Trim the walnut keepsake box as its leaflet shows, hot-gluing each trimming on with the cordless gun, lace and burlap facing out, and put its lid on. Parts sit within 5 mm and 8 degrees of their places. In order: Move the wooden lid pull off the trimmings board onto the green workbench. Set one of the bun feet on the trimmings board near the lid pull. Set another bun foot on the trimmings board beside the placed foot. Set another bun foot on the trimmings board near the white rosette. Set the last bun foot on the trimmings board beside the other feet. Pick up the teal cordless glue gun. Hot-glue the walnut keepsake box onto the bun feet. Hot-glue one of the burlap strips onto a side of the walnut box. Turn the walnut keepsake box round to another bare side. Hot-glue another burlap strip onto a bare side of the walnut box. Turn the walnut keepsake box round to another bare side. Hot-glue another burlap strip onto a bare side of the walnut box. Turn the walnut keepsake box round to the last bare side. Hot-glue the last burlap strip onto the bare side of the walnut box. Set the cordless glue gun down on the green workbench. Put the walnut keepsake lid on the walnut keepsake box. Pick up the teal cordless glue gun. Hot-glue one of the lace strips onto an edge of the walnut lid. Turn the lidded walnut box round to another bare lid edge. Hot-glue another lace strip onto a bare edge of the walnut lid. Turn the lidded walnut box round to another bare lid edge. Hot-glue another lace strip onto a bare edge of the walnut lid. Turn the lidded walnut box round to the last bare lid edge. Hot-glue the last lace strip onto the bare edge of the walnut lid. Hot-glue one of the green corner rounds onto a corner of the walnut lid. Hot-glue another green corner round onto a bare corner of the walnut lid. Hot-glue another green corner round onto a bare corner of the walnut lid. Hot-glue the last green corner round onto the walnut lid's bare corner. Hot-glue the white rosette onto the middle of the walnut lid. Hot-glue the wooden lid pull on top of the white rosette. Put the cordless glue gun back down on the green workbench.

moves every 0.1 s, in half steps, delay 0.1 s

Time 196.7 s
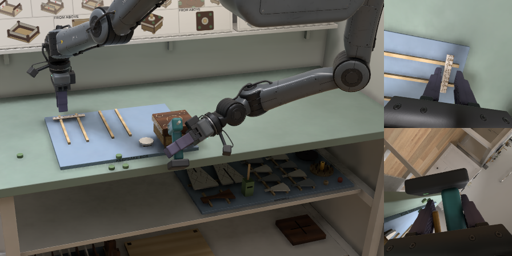C526 R488692602419540456514441420051e611633620 L400697681500600500466500594028e451607615

Re511524500 Le508536490
Re510524498 Le506534492
R500500500e507518499 L500500500e505526493
Re504510500 Le501512498
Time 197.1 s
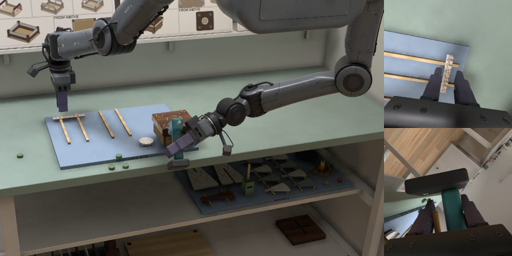C526 R488691602419540456514441420051e613638619 L400697681500600500466500594028e452615613

hold
hold
hold
hold
